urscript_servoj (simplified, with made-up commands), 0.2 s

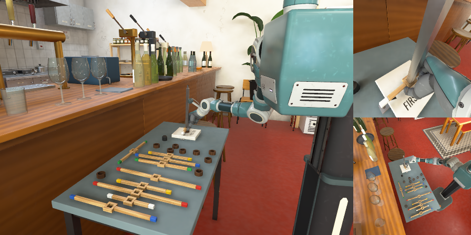R joints -14 40 39 71 37 -42 40, 366 -693 782, 41 10 -90, 30 -96 3, 26, tips 15 18 125, 15 74 126, 7 45 64, -10 43 57, -21 41 52. Torso joints 733. Base. Camera 264 592 1215, 13 -95 -28, -99 -13 1
servoj([-0.2505, 0.6912, 0.6868, 1.2473, 0.6429, -0.7341, 0.7055])
rq_move(186)
set_thumb([0.015, 0.018, 0.125])
set_index([0.015, 0.074, 0.126])
set_middle([0.007, 0.045, 0.064])
set_ring([-0.010, 0.043, 0.057])
set_little([-0.021, 0.041, 0.052])
set_torso([0.733])
set_base([0.000, 0.000, 0.0000])

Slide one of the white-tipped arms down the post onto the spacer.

servoj([-0.2510, 0.6911, 0.6873, 1.2479, 0.6421, -0.7352, 0.7063])
rq_move(169)
set_thumb([0.015, 0.014, 0.125])
set_index([0.014, 0.079, 0.125])
set_middle([0.007, 0.044, 0.068])
set_ring([-0.010, 0.041, 0.059])
set_little([-0.021, 0.041, 0.054])
set_base([0.000, 0.000, -0.0001])
